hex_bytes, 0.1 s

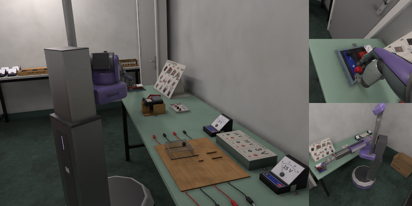R -268 561 2255, 0 100 -1, 68 1 73, 23, tips 14 29 121, 24 67 123, 6 67 122, -8 28 67, -17 31 58. Base. Camera 606, -1 31 95, 100 4 0

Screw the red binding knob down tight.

8027FE8048028015B3BD98008008008008008008008008007FA80D8257F980B81F800800800
